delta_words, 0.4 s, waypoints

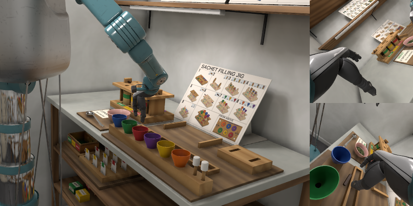R -35 408 1299, 1 100 4, -41 -3 91, 36, tips 15 11 124, 15 82 126, 7 43 74. L -473 263 1690, 50 86 14, -83 51 -23, 96, tips 15 12 123, 21 -106 124, 4 -106 125. Base. Camera 495, 2 26 97, 100 -7 0

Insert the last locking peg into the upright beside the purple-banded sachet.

R right 2 down 64 near 6 ccw 2 tipright 1 close 1t500500500i500500500m500500499 L right 0
